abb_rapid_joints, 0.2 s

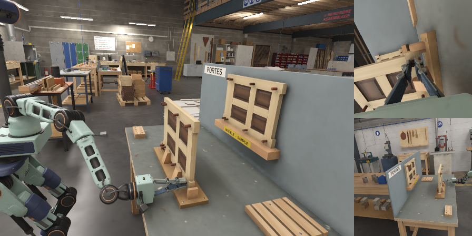R joints 44 87 -15 50 -46 -69 -49, 712 -482 64, 100 1 0, 0 0 -100, 11. Torso joints 324. Base. Camera 463 -1147 564, 30 91 -30, 95 -30 4
MoveAbsJ [43.5,86.9,-15.3,49.8,-46.4,-69.4,-48.7], vmax, fine, tool0;
g_MoveTo 11.4;
Set_torso [324.1];
Set_base [0.0,0.0,0.0];

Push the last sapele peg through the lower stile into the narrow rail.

MoveAbsJ [43.4,87.0,-15.2,49.6,-46.3,-69.2,-48.7], vmax, fine, tool0;
g_MoveTo 21.6;
